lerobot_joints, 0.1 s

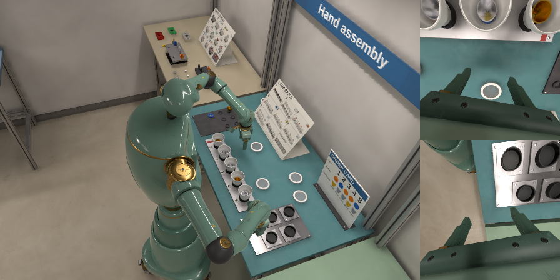R joints 81 77 -104 122 -130 84 -83, 330 -357 155, -1 0 -100, 96 30 -1, 85. L joints 77 47 -104 96 98 -79 75, 438 254 94, 0 0 -100, 3 100 0, 80. Torso joints 461. Base. Camera -2 -1026 1547, 13 67 -73, 99 -17 2
{"right_j1.pos": 81.5, "right_j2.pos": 76.9, "right_j3.pos": -104.0, "right_j4.pos": 122.0, "right_j5.pos": -129.8, "right_j6.pos": 84.1, "right_j7.pos": -83.4, "right_grip.pos": 77, "left_j1.pos": 77.3, "left_j2.pos": 46.7, "left_j3.pos": -104.1, "left_j4.pos": 96.5, "left_j5.pos": 97.9, "left_j6.pos": -78.5, "left_j7.pos": 74.9, "left_grip.pos": 73, "t1.pos": 461.1, "forward.pos": 0.0, "left.pos": 0.0, "turn_left.pos": 0.0}

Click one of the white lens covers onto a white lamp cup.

{"right_j1.pos": 81.5, "right_j2.pos": 76.9, "right_j3.pos": -104.0, "right_j4.pos": 122.0, "right_j5.pos": -129.8, "right_j6.pos": 84.1, "right_j7.pos": -83.5, "right_grip.pos": 77, "left_j1.pos": 75.1, "left_j2.pos": 41.4, "left_j3.pos": -101.5, "left_j4.pos": 81.6, "left_j5.pos": 101.2, "left_j6.pos": -76.8, "left_j7.pos": 63.9, "left_grip.pos": 82, "t1.pos": 461.1, "forward.pos": 0.0, "left.pos": -0.1, "turn_left.pos": 0.0}
